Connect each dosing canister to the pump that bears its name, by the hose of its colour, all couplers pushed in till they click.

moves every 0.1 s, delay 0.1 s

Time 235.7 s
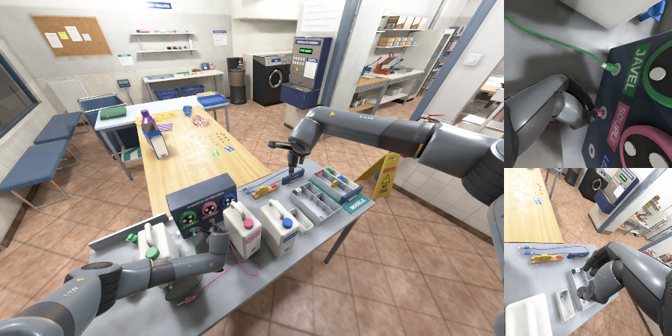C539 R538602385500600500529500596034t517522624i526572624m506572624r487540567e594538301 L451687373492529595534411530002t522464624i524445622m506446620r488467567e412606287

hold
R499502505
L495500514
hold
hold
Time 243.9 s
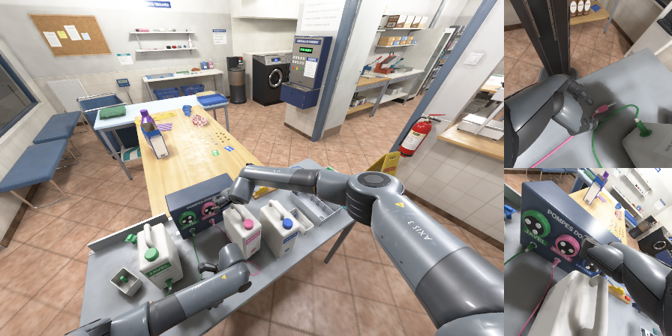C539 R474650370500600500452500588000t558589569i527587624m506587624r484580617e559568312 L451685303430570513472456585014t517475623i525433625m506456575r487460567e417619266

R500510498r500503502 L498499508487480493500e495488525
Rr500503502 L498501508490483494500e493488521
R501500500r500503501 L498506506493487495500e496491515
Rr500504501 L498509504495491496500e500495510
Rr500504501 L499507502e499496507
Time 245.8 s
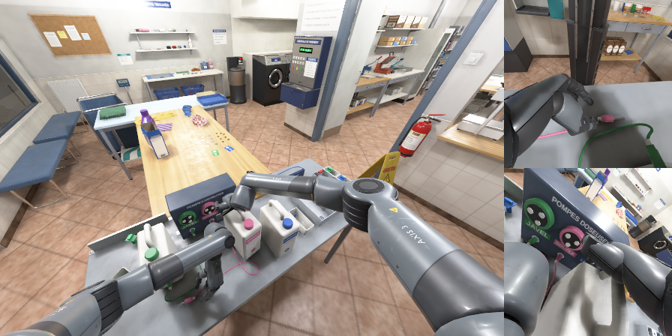C539 R475654369500600500453500588000t558590567i527587624m506587624r484588621e559569312 L447689305443576471438483577014t517475623i525433625m506456575r487460567e413611279

L483509497496498498500e492491507
L488512498497498498500
L493512499
L498510498499500500500
L499507499
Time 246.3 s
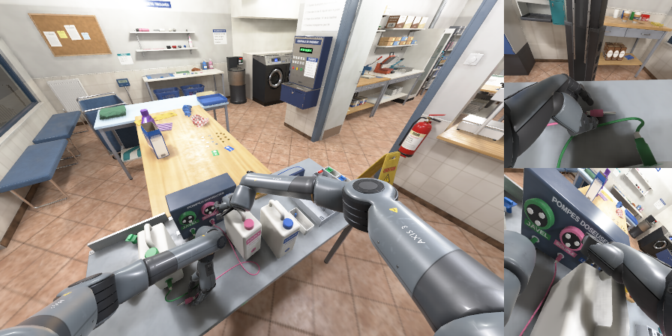C539 R475655369500600500453500588000t558590567i527587624m506587624r484588621e559569312 L442694303445576466436488576014t517475623i525433625m506456575r487460567e412609281

L499504500
hold
hold
hold
L501502499
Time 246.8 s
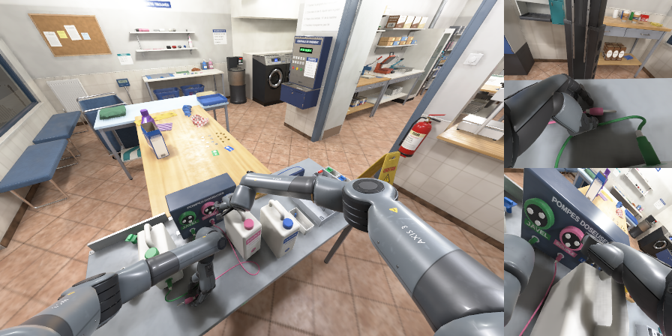C539 R475655369500600500453500588000t558590567i527587624m506587624r484588621e559569312 L441696303445576466436488576014t517475623i525433625m506456575r487460567e413610281

L501504499
L501504499
L500503500
hold
Lt498499500
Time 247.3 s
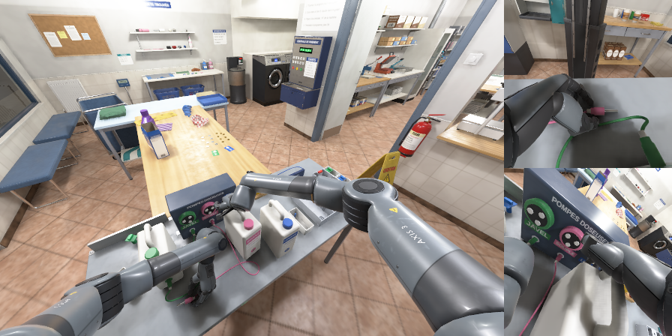C539 R475655369500600500453500588000t558590567i527587624m506587624r484588621e559569312 L442697304444576466436487576014t519475623i525433625m506456575r487460567e414610281

Lt497499500
hold
Lt497497500i500502500
Lt498495500i500504500
hold
Lt498495500i500504500
Lt498499499i500504500
Li500504500
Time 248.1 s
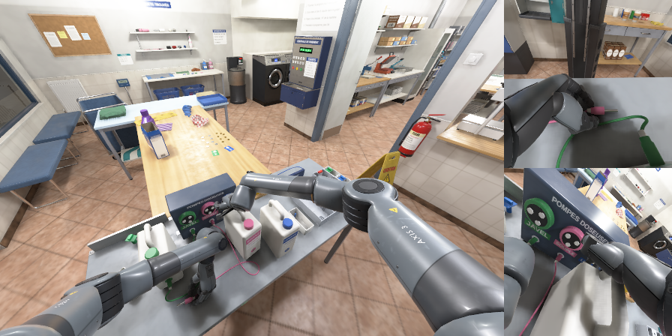C539 R475655369500600500453500588000t558590567i527587624m506587624r484588621e559569312 L441697304444576466437487576011t519474624i525437625m506456575r487460567e414610281

Li500505500
Lt498499500i500505500
Lt498500500i499505500
Li499505500
Li499505500
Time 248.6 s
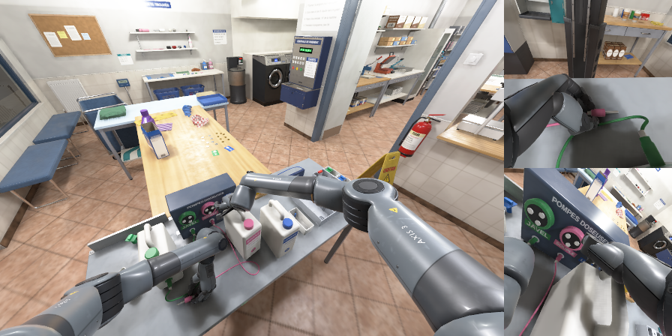C539 R475654369500600500453500588000t558590567i527587624m506587624r484588621e559569312 L441697304444576466436487576008t519475624i524444625m506456575r487460567e414610281

Li499506499
Li499506499
Lt498497500i500502500
Lt499492499i500505498m500500499r500500499
Lt499487498i499510496m500500497r500500497
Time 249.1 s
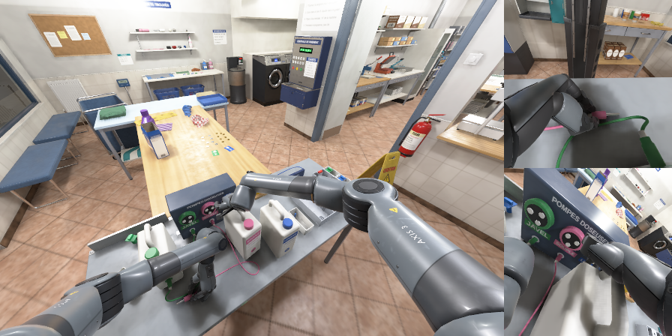C539 R475654369500600500453500588000t558590567i527587624m506587624r484588621e559569312 L442697304444576466436487576006t519475624i524450625m506456575r487460567e414610281

Lt499485497i499512495
L499499499m500500497r500500497
L499497498t499485496i499511495m500500497r500500497
L499494499t500490498i499507497m500500497r500500497
L500490500t502492498m500500497r500500497
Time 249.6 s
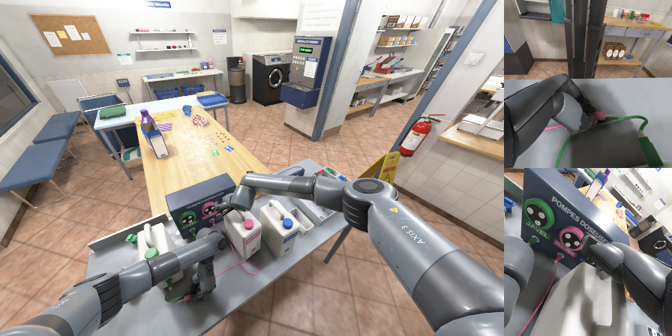C539 R475655369500600500453500588000t558590567i527587624m506587624r484588621e559569312 L441696303445576466436488576001t516472624i524452624m506456571r487460563e413610281

L500488500
L500486500t501496499m500500498r500499499
L500485500t501500501i501494502m500500507r500500506
L500486500t501497501r500500507e490492502
L500491500t501496501e493493504
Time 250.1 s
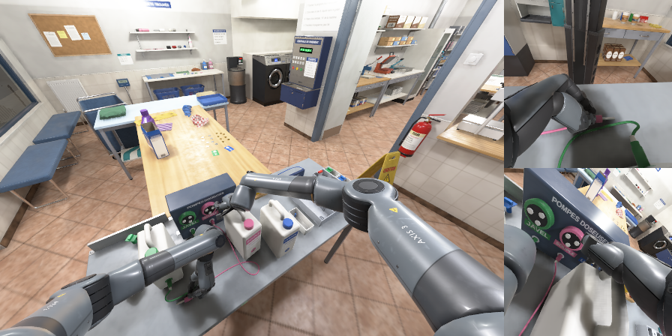C539 R475654369500600500453500588000t558590567i527587624m506587624r484588621e559569312 L441690303445576466436488576000t516467623i523455623m506456569r487459561e409608280

L500497500t500495500i500498501
Lt500495500
Lt500495500
hold
Lt501495498i500506498m500500499r500500499
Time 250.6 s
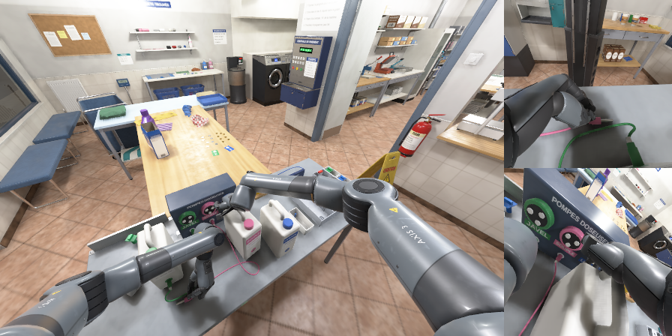C539 R475654369500600500453500588000t558590567i527587624m506587624r484588621e559569312 L441687303445576466436488576000t517462624i524449625m506456575r487460567e407607281

Lt501493497i500507497m500500497r500500498
Lt501497499i500503499r500500497 B500500500
Lt501496499i500504499m500500497r500500497
Lt501497499i500503499
Lt500503500i500496500m500500501r500500501
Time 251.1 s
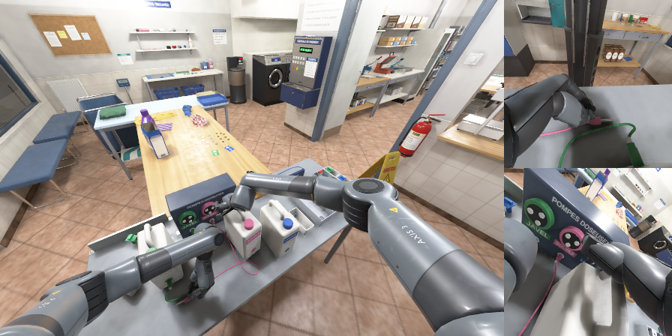C539 R475654369500600500453500588000t558590567i527587624m506587624r484588621e559569312 L441687303445576466436488576000t516461624i524450625m506456571r487460563e407607281

Lt500511500i501484502m500500503r500500503
Lt501513500i502481501r500500503
Lm500500502
Li501494499
Lt500502500
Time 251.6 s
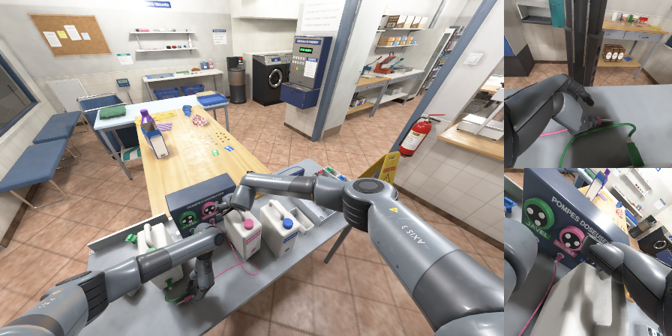C539 R475654369500600500453500588000t558590567i527587624m506587624r484588621e559569312 L441687303445576466436488576013t517474624i525433626m506456575r487460566e407607281

hold
hold
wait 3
L501508499503501501500
L502516499505502502500
L501519498505501502500
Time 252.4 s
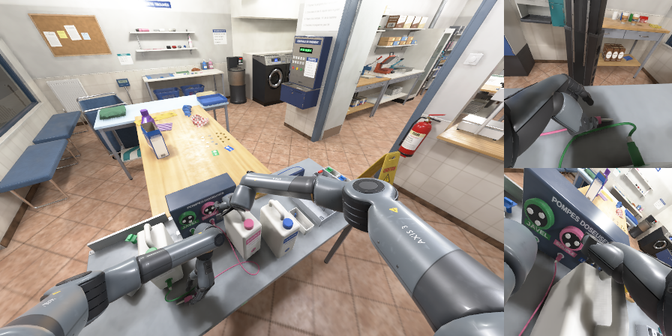C539 R475654369500600500453500588000t558590567i527587624m506587624r484588621e559569312 L442690303444576469437485576014t517475624i525433625m506456575r487460566e409608281

L500517499504501502500
L499513499
L499509500
L499505499
L499503500
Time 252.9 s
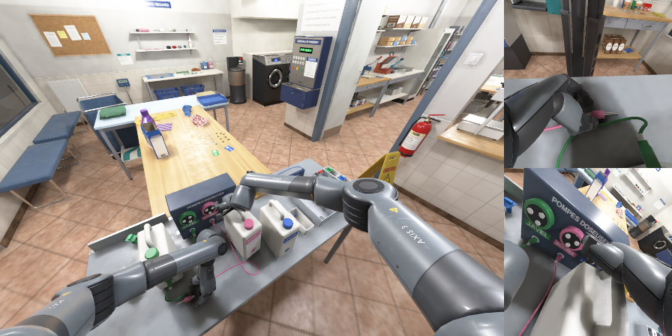C539 R475654369500600500453500588000t558590567i527587624m506587624r484588621e559569312 L441697303441576472439481577014t517475624i525434625m506456575r487460566e411609281

L499503500i500499500
Li500498500
hold
hold
Li500498500
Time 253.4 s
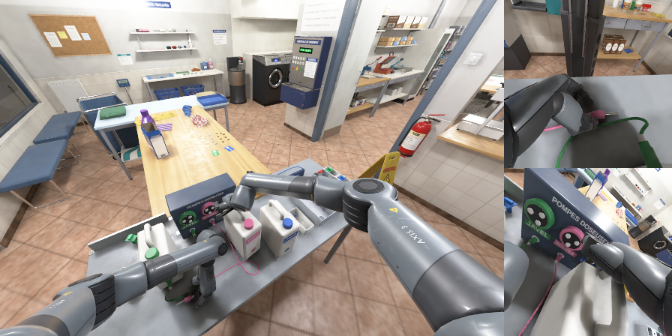C539 R475654369500600500453500588000t558590567i527587624m506587624r484588621e559569312 L441697303442576472439481577014t517475624i525434625m506456575r487460566e411609281

Lt500495500i500503500
hold
Lt500495500
Lt500495500i500504500
Lt500496500
